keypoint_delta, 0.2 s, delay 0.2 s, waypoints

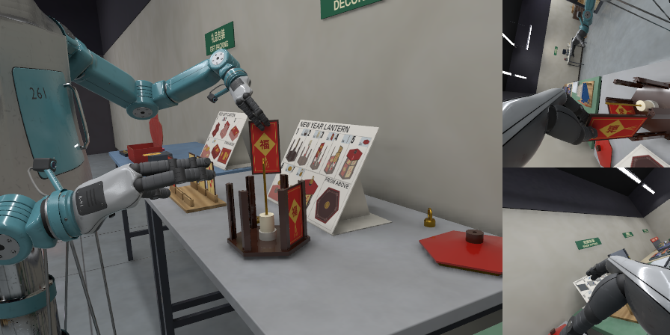R -105 120 546, 76 13 64, 62 -43 -66, 96, tips 15 -12 123, 21 106 124, 4 106 125. L 22 91 1030, 55 83 -10, 4 9 99, 1, tips 16 -37 125, 22 -52 126, 4 -55 125. Base. Camera 385, -1 19 98, 100 7 0

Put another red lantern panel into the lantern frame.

L500507500500500496500500505t501495499i499504499m500501500 B501500500
